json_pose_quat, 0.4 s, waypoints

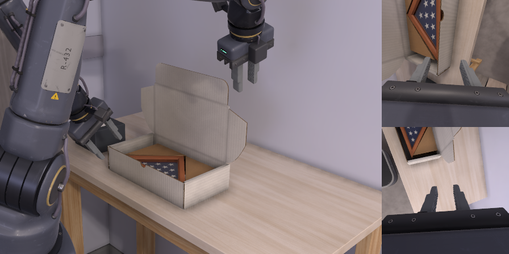R 537 -261 331, 36 24 -90, 93 -17 33, 30. L 426 82 109, 57 0 -82, -82 0 -57, 58. Base. Camera -261 -896 598, 67 66 -35, 71 -70 2
{"right": {"position": [0.537, -0.261, 0.331], "rotation": [0.030, 0.731, 0.645, 0.221], "gripper": 0.030}, "left": {"position": [0.426, 0.082, 0.109], "rotation": [0.211, -0.673, 0.676, -0.214], "gripper": 0.058}, "base": [0.000, 0.000, 0.000]}

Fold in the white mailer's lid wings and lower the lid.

{"right": {"position": [0.583, -0.219, 0.284], "rotation": [-0.069, 0.703, 0.703, 0.080]}, "left": {"position": [0.514, 0.159, 0.202], "rotation": [0.058, -0.700, 0.698, -0.139], "gripper": 0.030}}
